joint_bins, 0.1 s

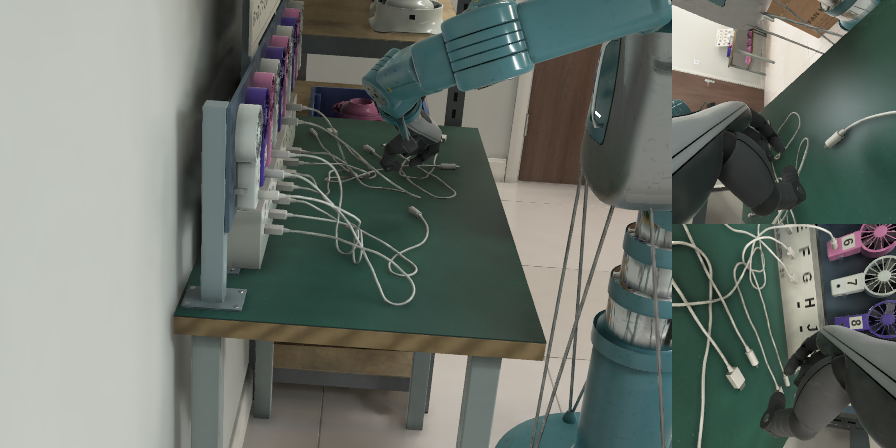R joints 91 59 -123 119 9 -53 55, 491 -289 77, 30 -42 -86, 81 59 0, 15, tips 17 26 106, 18 68 107, 7 43 74. L joints 83 35 -105 96 117 -37 -104, 439 39 78, 34 -32 -88, 67 74 0, 11, tips 18 -29 106, 18 -66 108, 6 -43 74. Torso joints 292. Base. Camera 309 1539 605, 14 -91 -39, -98 -18 6

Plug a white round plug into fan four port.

128 128 128 128 128 128 128 40 128 128 128 128 128 128 128 128 128 121 126 131 123 130 120 111 30 128 128 128 128 128 128 128 128 128 128 128 128 128
